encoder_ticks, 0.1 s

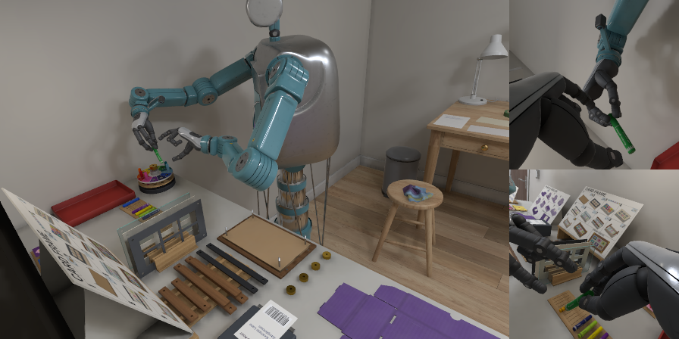R joints 67 0 -42 49 89 -77 -34, 516 77 1052, -38 34 -86, 32 92 22, 3, tips 15 37 124, 25 54 126, 6 55 125. L joints 40 47 -83 128 -59 -63 86, 459 102 1048, 86 -14 -49, -43 32 -85, 49, tips 16 -4 125, 16 -91 125, 7 -44 63. Torso joints 381. Base. Camera 235 1212 1496, -6 -89 -46, -99 11 -8
2805,2043,1568,2604,3056,1170,1661,3,15,37,124,25,54,126,6,55,125,2504,2588,1109,3500,1380,1335,3025,49,16,-4,125,16,-91,125,7,-44,63,381,0,0,2048

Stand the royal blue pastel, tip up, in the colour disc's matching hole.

2728,2161,1534,2844,2973,1282,1848,0,16,45,121,23,50,123,6,52,123,2530,2543,1141,3535,1554,1236,2962,55,16,0,125,16,-94,125,7,-44,69,381,0,0,2048
